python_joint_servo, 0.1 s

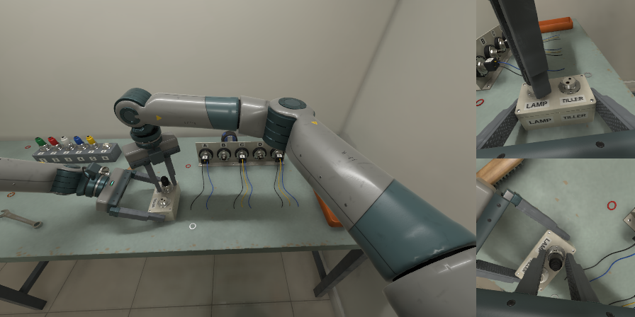R joints 90 -8 -85 79 -91 95 58, 543 188 873, 0 0 -100, 49 -87 0, 37. L joints -66 127 27 109 13 38 -129, 517 198 828, 1 -88 -47, -100 0 0, 120. Torso joints 590. Base. Head -5 41. Camera 138 -5 1323, 75 -7 -66, -9 -100 0
right.servo_j([1.564, -0.141, -1.482, 1.377, -1.594, 1.656, 1.006])
right.gripper.move(0.037)
left.servo_j([-1.143, 2.208, 0.465, 1.900, 0.233, 0.663, -2.252])
left.gripper.move(0.120)
torso.move(0.590)
base.move(0.000, 0.000, 0.000)
head.move(-0.086, 0.720)

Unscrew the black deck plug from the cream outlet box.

right.servo_j([1.562, -0.140, -1.479, 1.374, -1.596, 1.657, 1.587])
left.servo_j([-1.152, 2.207, 0.469, 1.897, 0.235, 0.662, -2.256])
left.gripper.move(0.110)
